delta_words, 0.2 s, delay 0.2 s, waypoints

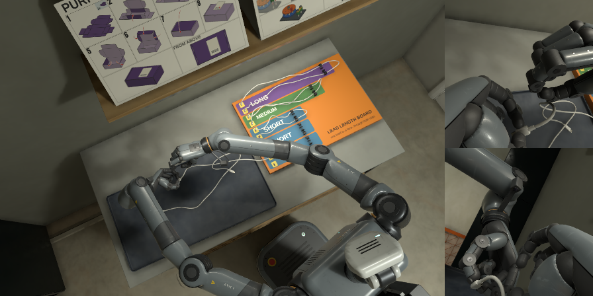R -247 1330 325, -59 73 -35, -75 -65 -9, 13, tips 17 26 108, 26 67 109, 6 44 75, -13 40 67. L -243 1365 277, 85 52 -7, 24 -50 -83, 0, tips 18 -34 107, 25 -55 109, 6 -45 63, -14 -43 56. Base. Camera 1508, -5 96 29, 100 5 0

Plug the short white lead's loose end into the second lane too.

R right 4 down 16 near 34 tipnear 1 ccw 1 close 3t500500501i500499500m500500499r500500501 L right 0 tipaway 0 open 2t501495497i500503499m500500500r500501500 B500500501
